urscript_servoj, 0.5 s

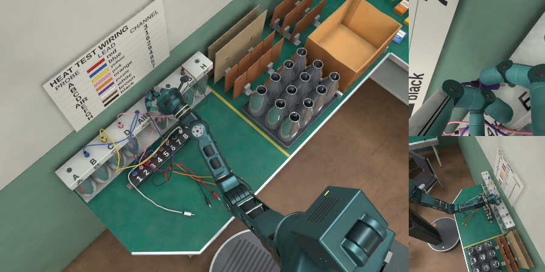R joints 26 32 80 69 -14 120, 732 -253 291, 90 -15 -40, -38 14 -92, 22, tips 0 30 107, 11 6 137, -13 8 136. Torso joints 649. Base. Camera 204 224 1505, 21 -33 -92, -84 -54 1
servoj([0.4620, 0.5548, 1.4047, 1.2031, -0.2523, 2.0873])
rq_move(217)
set_thumb([0.000, 0.030, 0.107])
set_index([0.011, 0.006, 0.137])
set_middle([-0.013, 0.008, 0.136])
set_torso([0.649])
set_base([0.000, 0.000, 0.0000])

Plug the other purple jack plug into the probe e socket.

servoj([0.4568, 0.5751, 1.3181, 1.4609, -0.2310, 1.8188])
rq_move(243)
set_thumb([0.000, 0.029, 0.106])
set_index([0.001, 0.001, 0.129])
set_middle([-0.004, 0.003, 0.128])
set_base([0.000, 0.000, 0.0002])
